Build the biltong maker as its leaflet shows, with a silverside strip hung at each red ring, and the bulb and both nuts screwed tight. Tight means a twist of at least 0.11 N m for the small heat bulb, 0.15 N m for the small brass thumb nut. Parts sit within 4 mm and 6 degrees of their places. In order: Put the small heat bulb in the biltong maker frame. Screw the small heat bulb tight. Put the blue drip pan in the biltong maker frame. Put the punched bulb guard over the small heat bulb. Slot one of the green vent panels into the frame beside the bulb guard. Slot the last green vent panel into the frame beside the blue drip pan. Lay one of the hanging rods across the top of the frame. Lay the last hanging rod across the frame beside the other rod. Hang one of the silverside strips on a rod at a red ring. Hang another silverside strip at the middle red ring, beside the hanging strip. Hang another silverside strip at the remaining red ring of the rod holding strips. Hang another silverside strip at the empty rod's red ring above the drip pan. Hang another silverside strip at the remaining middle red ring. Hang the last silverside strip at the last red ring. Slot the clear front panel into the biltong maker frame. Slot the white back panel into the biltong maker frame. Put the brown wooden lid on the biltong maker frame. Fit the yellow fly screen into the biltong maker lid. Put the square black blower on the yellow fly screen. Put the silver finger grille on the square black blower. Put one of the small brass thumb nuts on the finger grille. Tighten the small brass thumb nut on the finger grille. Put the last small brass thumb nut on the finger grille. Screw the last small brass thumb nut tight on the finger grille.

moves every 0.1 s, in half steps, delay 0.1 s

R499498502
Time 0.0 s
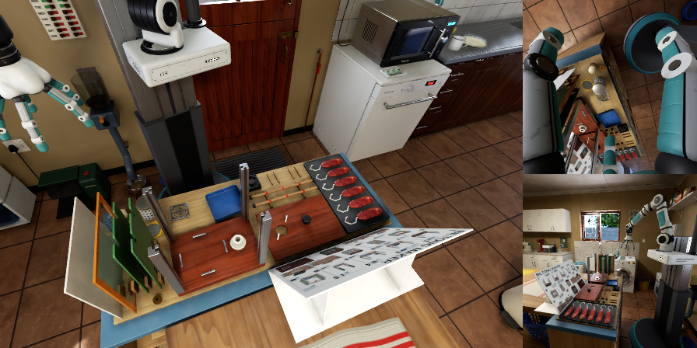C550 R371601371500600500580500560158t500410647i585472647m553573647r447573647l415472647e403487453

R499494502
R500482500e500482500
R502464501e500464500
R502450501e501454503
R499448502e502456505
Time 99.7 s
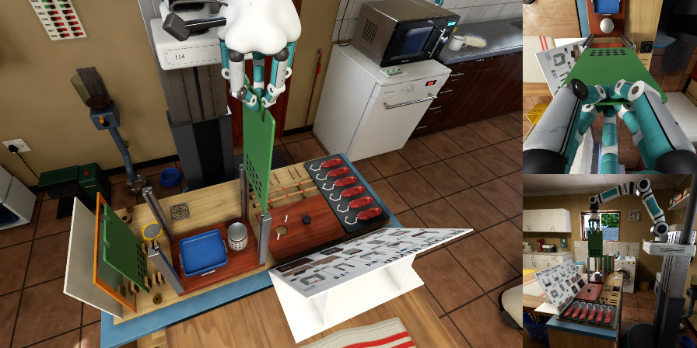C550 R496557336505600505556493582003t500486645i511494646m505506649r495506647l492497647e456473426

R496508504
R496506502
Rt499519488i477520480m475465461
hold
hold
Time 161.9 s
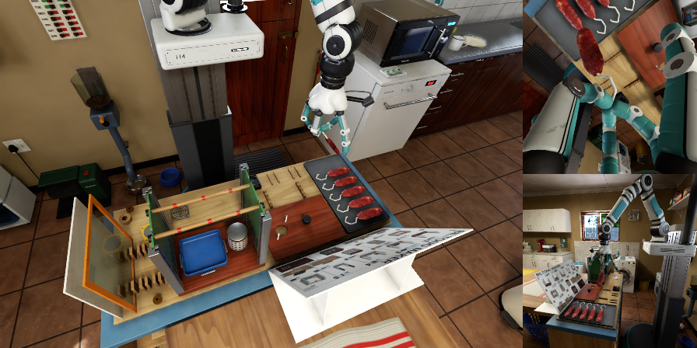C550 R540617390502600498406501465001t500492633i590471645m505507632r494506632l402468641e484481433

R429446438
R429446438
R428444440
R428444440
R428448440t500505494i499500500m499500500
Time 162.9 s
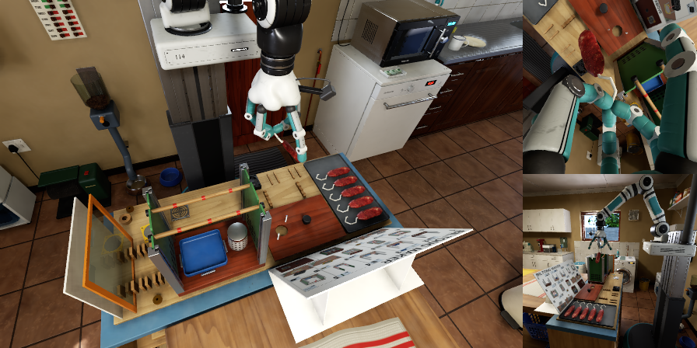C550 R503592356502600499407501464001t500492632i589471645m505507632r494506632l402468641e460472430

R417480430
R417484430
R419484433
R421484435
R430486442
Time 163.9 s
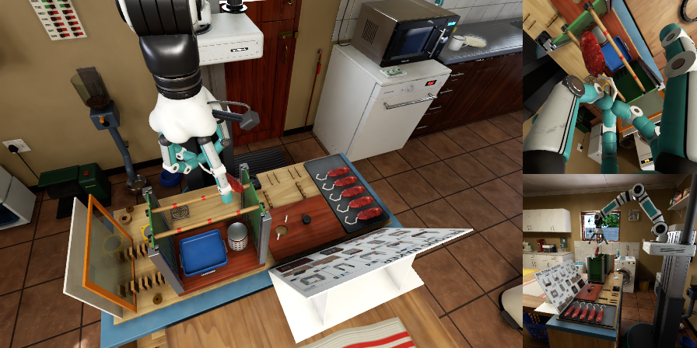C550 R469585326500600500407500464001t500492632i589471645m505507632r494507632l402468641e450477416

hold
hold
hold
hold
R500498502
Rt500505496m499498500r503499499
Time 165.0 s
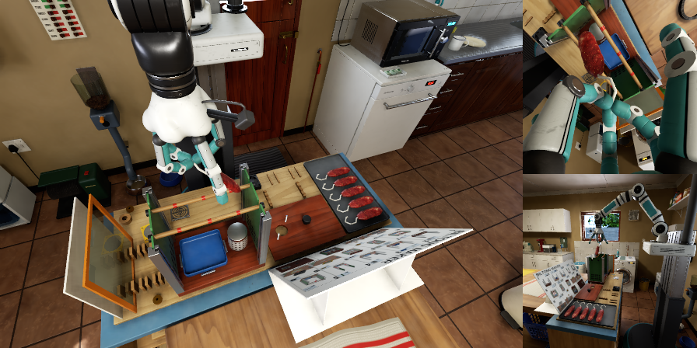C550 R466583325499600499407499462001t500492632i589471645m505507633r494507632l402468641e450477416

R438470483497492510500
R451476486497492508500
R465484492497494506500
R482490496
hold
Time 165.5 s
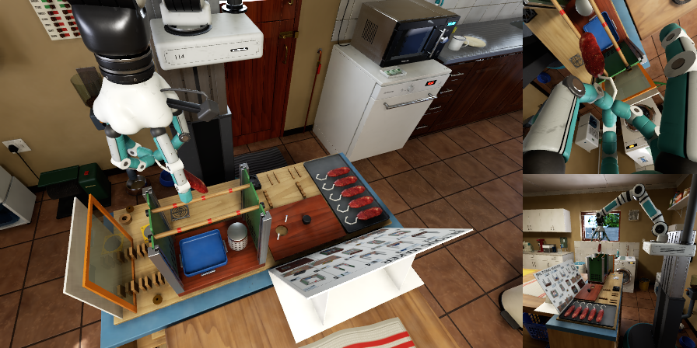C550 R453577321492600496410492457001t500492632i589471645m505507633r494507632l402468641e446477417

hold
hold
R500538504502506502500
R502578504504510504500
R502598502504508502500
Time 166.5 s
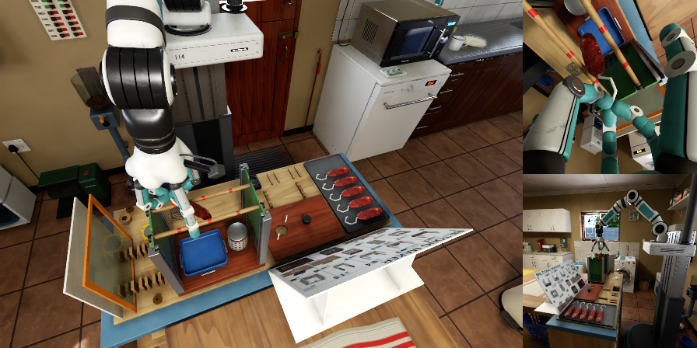C550 R454607321490600499408491461001t500492632i589471645m505507633r494507632l402468641e448485405

R498532504
R498532504
R498532504
R497530508
R492520521
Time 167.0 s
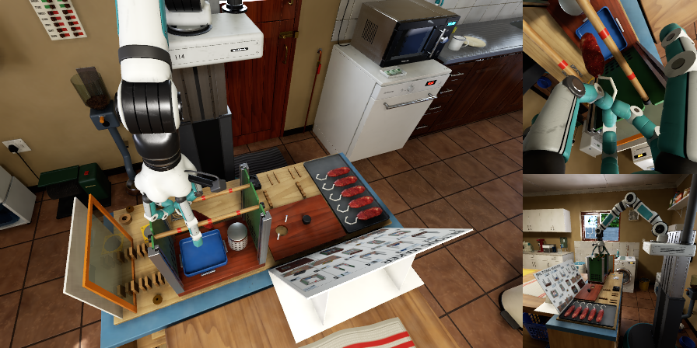C550 R453617322490600499408491461001t500492632i589471645m505507633r494507632l402468641e449490401

R488508531
R486506535
R487510529
R490510517
R495508506
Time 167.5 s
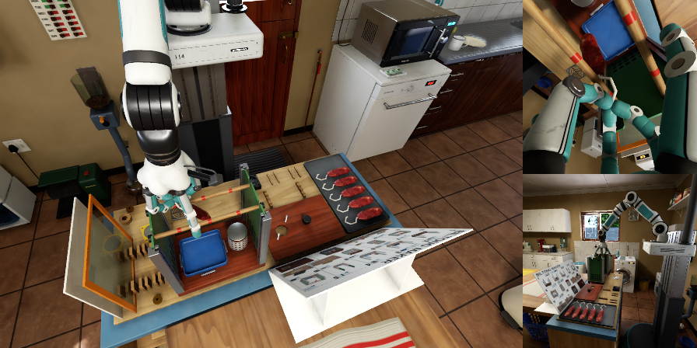C550 R451620328490600499408491461001t500492632i589471645m505507633r494507632l402468641e448488403

R498508504
R498508502
hold
hold
hold
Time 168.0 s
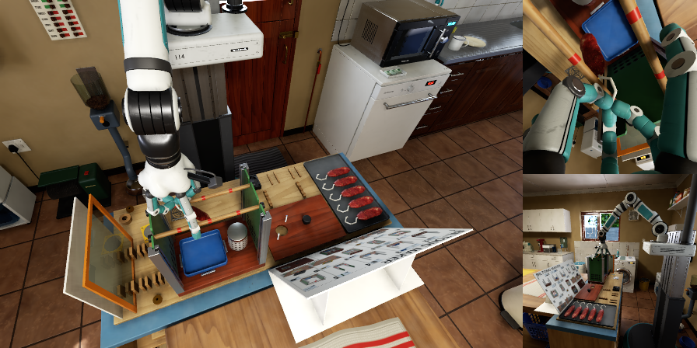C550 R450622328490600499408491461001t500492632i589471645m505507633r494507632l402468641e448488402

Rt500502498m499499499r501500499l499500500
Rt500501500m500499500r500499500
Rt500499500m500501500r500501500
Rm501501500r499501500
Rt500499499m501501500r499501500l501500501
Rt500498500m501502500r499502500l500500501
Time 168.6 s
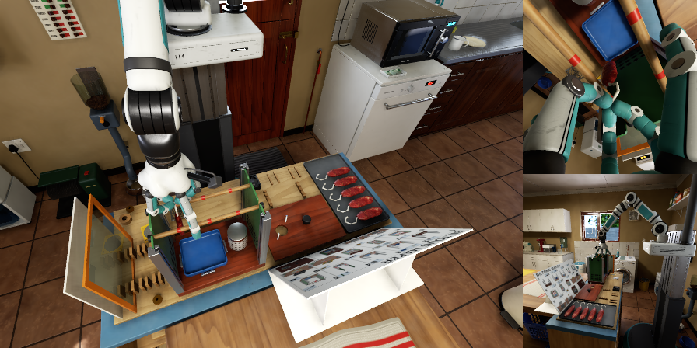C550 R450622328490600499408491461003t500491633i589471645m506508633r494507632l401468641e448488402

Rt500495500i503499499m503504500r497504500l499499499
Rt500495500i512496493r498504500l493498494
Ri513496492l491497493
Ri513496492
Ri511496492m500501500l488496490
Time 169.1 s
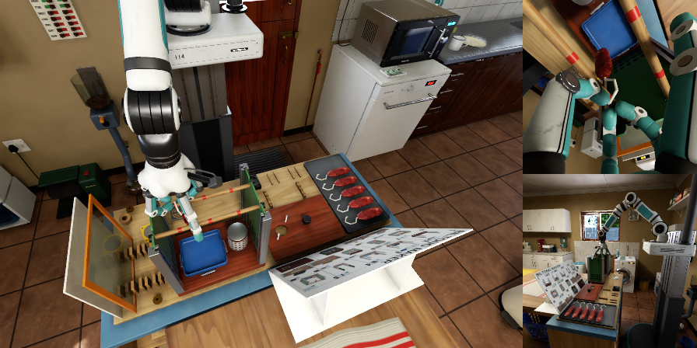C550 R450622328490600499408491461013t500486633i600468639m509512633r491511632l398467638e448488402

Ri509497493
R498492502i507498494
R498480502
R498462504
R500446504
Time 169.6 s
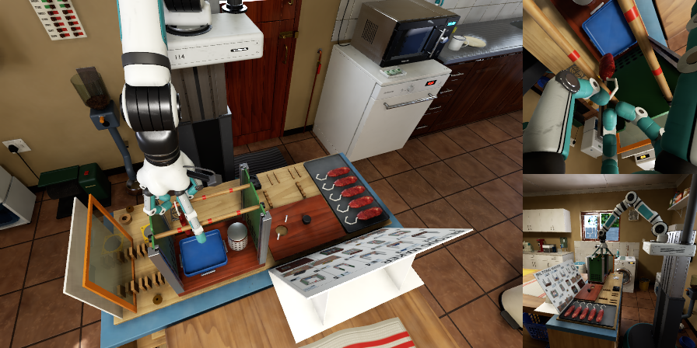C550 R450619328490600499408491461014t500485633i612464630m509512633r491512632l388463630e447488403

R500438502
R498436500
R498452500
R498476502
hold
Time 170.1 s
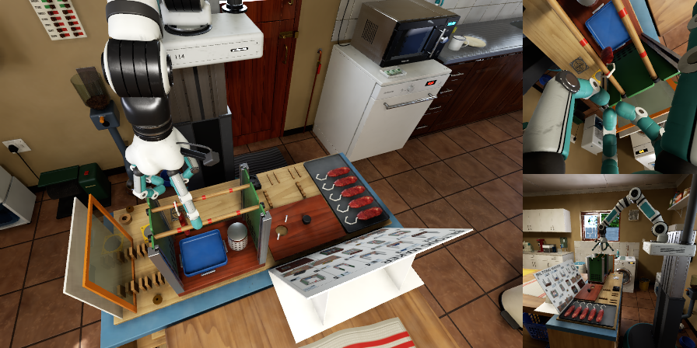C550 R450605328490600499408491461014t500485633i612464630m509512633r491512632l388463629e447482410

hold
R524498517500500498500
R553494534498500496500
R575492549496502496500
R584492556497502494500
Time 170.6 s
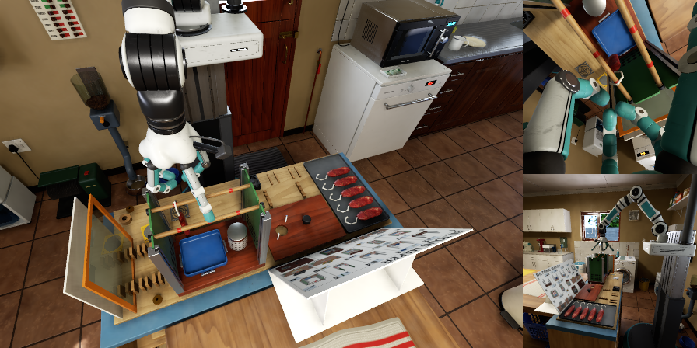C550 R458605333492600498408492462014t500485633i612464630m509512633r491512632l388463629e448480412

R590494556499502494500
R588498556499502494500
R588506556499502494500
R586514558499500494500
R584526558499500494500
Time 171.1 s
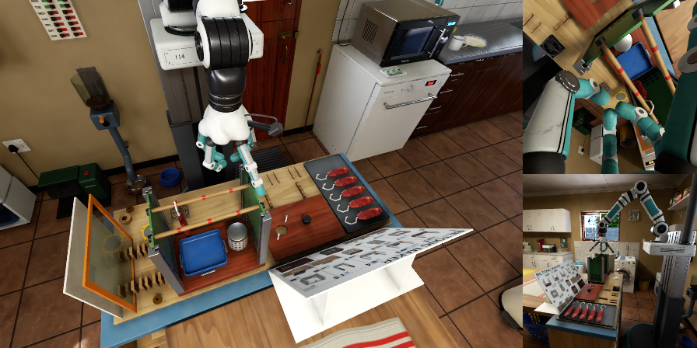C550 R482605347497600496407495463014t500485633i612464630m509512633r491512632l388463629e456475421

R580536555
R577546553500502496500
R573552550
R571556552
R571558552498500498500
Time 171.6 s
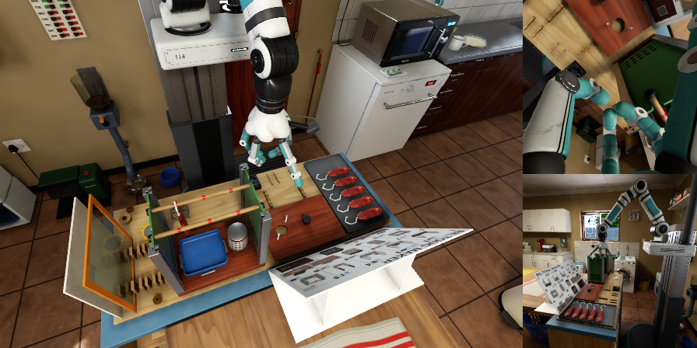C550 R504617361499600496407497464014t500485633i612464630m509512633r491512632l388463629e466478422

R571558552
R569558550
R569558550500500496500
R569558550
R569558550498500498500
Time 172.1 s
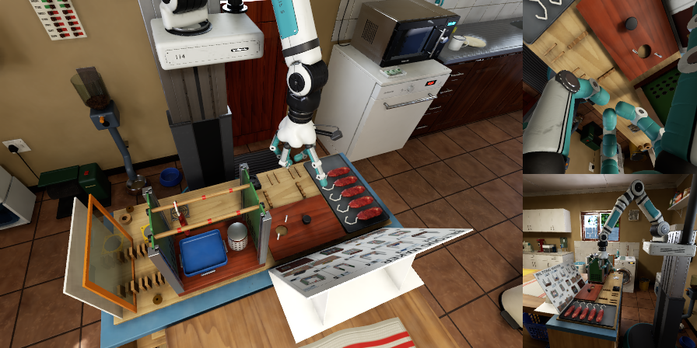C550 R524633375500600495407498464014t500485633i612464630m509512633r491512632l388463629e481486420

R569558550498502498500
R569560552
R565562552
R561566551
R558568553500500496500
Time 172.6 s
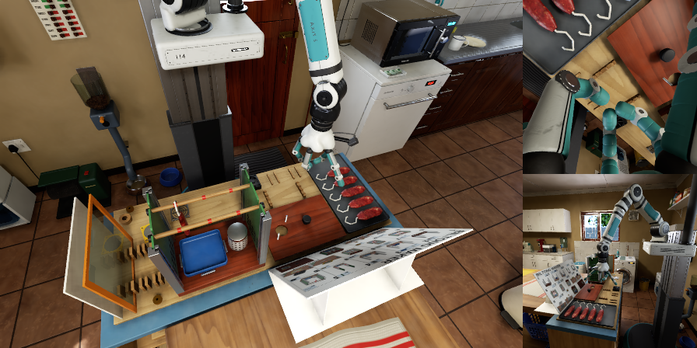C550 R542650388500600494406498465014t500485633i612464630m509512633r491512632l388463629e498498422

R554570552
R551568552
R545560545
R538550538
R525536529
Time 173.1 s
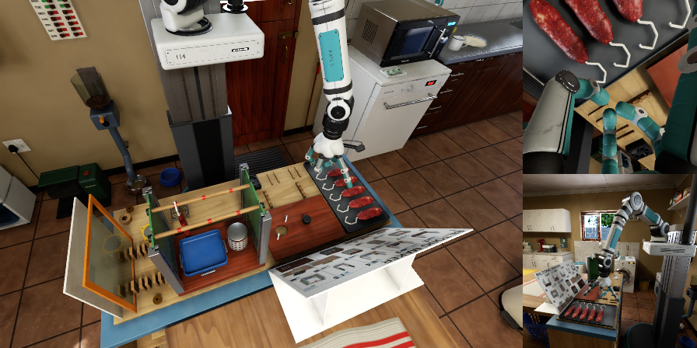C550 R557668401501600494406499465014t500485633i612464630m509512633r491512632l388463629e512514426

R516524520
R507510511
hold
R498498500500500498500
hold
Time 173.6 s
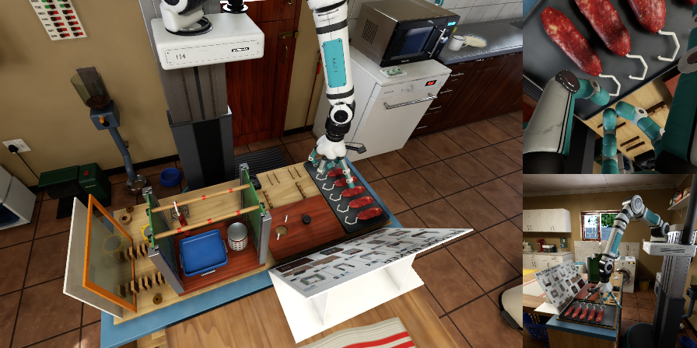C550 R560673404502600494406500465014t500485633i612464630m509512633r491512632l388463629e515520428

hold
R496524502500502498500
R496550502500504498500
R496554502
R498536500
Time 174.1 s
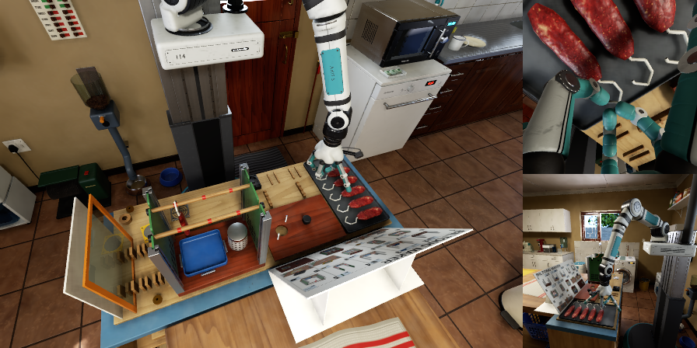C550 R560680404502600495406500467014t500485633i612464630m509512633r491512632l388463629e517525427

R496520502498500500500
R498508502
R500502502
R504500502
R506500505
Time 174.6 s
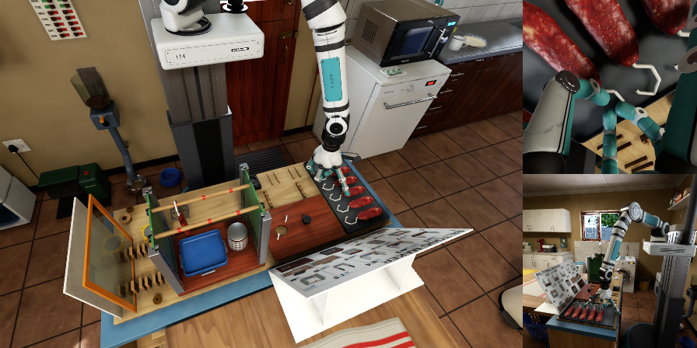C550 R561684404502600494406500467014t500486632i612464630m509512633r491512632l388463629e518530427

R506500505t500499501
R502494502r500501501
R498488500t500498501
R484484496
R473488493
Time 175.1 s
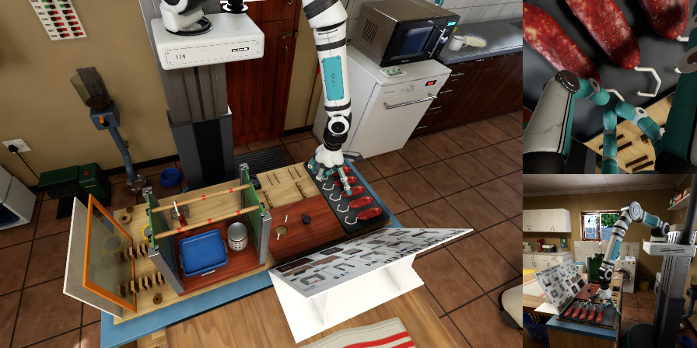C550 R562683404502600494406500467015t500485633i612464630m509512633r491512633l388463629e518530428

R473500493t500501500
R482510496t500501500
R490514499504500500500
R498510500506500501500
R498506502
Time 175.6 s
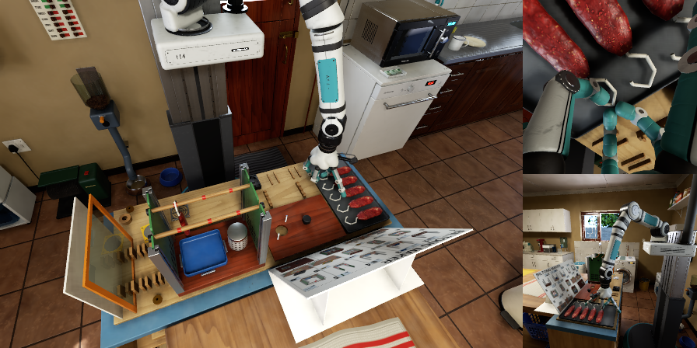C550 R557685403502600496406501467014t500485633i612464630m509512633r491512633l388463629e517529425

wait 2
Rr499500501
Rt500502500m499499500r500499501
R496500500500500500500t500505500m497496500r502496501
Rt500505500
R494500501t500505500m497496500r503497501
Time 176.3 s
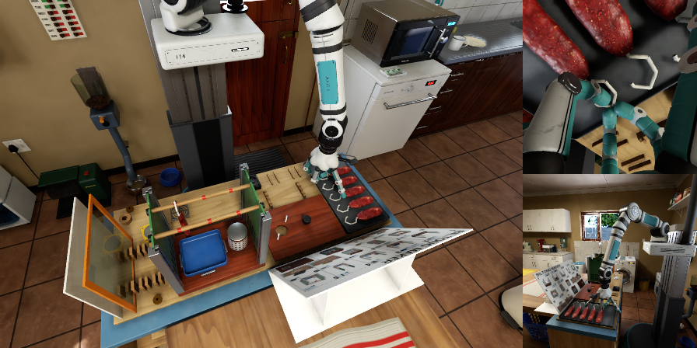C550 R557685403502600497406500467008t500488633i612464630m508510633r493509632l388463629e517530425

R494500501t500505500m497496500r504496500
Rt500505500m496496501r504496502
R496500500t500501498m499499498r501500499
Rt500504495i497501502m497498496r502498496l502501501
R496498500i494502505m497498495l505502504
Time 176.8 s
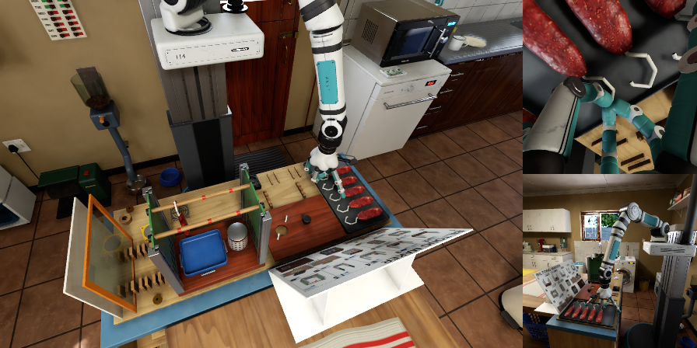C550 R557685403502600497406500467002t500491634i612464630m506507634r494506634l388463630e517530425

R494476501i494502505m497498497l506502505
R494452501i494501504l506502505
R502436502i494502505l506502505
R509432505i494502504l506502505
R521432510i494502504l506502504
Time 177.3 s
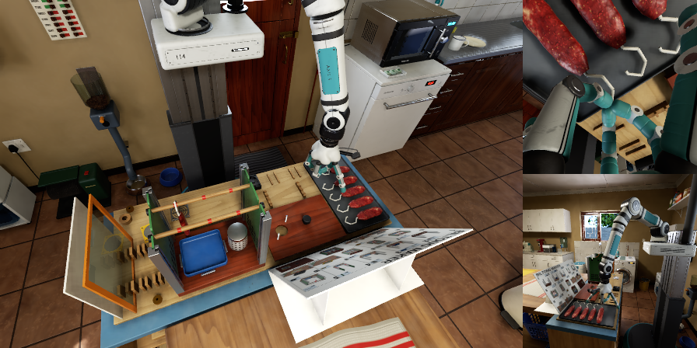C550 R557675403502600497406501467001t500491634i603466637m506506632r494506632l396466637e515523425

R531432514i493502504m498499499r502499499l506502504
R542434517
R550438518t500505495i495501503m498500500r502500500l505502503
R552448520
R554458520i496501502l504501502
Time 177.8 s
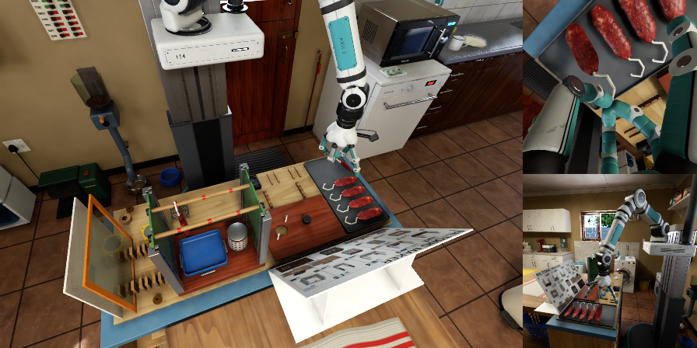C550 R568659407502600497406500467000t500492633i595469642m506506632r495506631l404469642e513512431

R548470519
R542478517i498501502r501498499l503501501
R535486514
R529488513
R517482508
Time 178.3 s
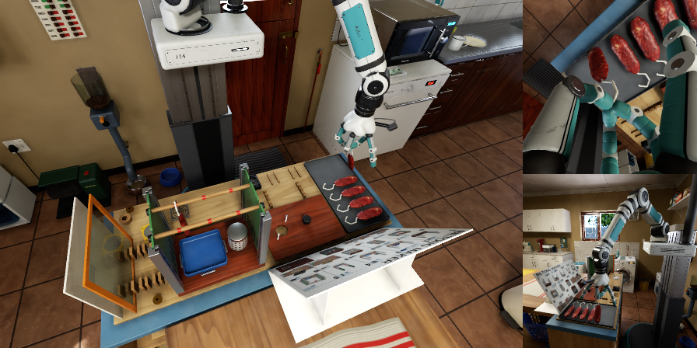C550 R580652411502600497406500467001t500492632i592470644m505507633r495507632l409470644e515512436

R504472502
R492460499i500500499m499497498
R486456498
R488470499
R494488499
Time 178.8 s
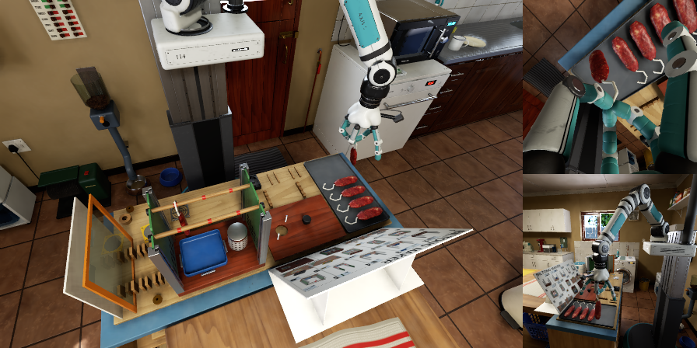C550 R580644411502600497406501467001t500492632i591470644m505508633r495507632l409470644e513508437

hold
hold
R474482483
R450464464i499501501r501496498l501500501
R431450448500500500500
